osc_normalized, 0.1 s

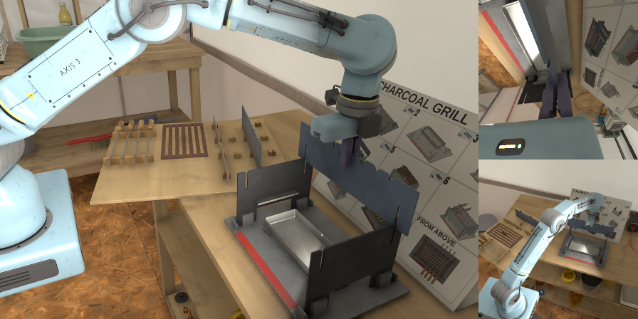R 649 -287 193, 0 0 -100, 100 0 0, 3. Base. Camera 209 -739 510, 39 79 -47, 90 -44 1

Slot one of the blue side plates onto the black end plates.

[-0.004, 0.001, -0.062, 0.000, 0.000, 0.000, 1.00, 0.000, 0.000, 0.000]
